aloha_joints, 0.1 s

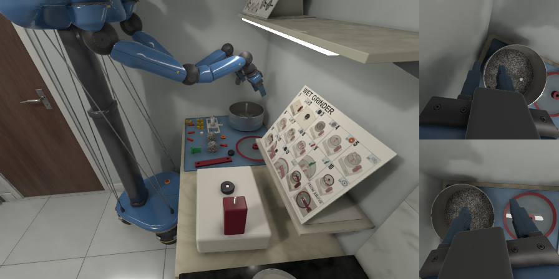R joints -23 53 48 -5 -71 9, 771 53 300, 48 11 -87, 24 -97 0, 70. L joints 4 34 85 -5 -89 8, 714 284 301, 48 12 -87, 24 -97 0, 30. Torso joints 774. Base. Camera 404 -1004 758, 4 80 -59, 100 -8 -4
[0.078, 0.585, 1.483, -0.081, -1.553, 0.147, 0.32, -0.395, 0.931, 0.829, -0.085, -1.247, 0.163, 0.74, 0.774, 0.000, 0.000, 0.000]

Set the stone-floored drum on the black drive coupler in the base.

[0.079, 0.594, 1.488, -0.081, -1.567, 0.145, 0.32, -0.395, 0.935, 0.839, -0.084, -1.261, 0.161, 0.74, 0.749, 0.000, 0.000, 0.000]
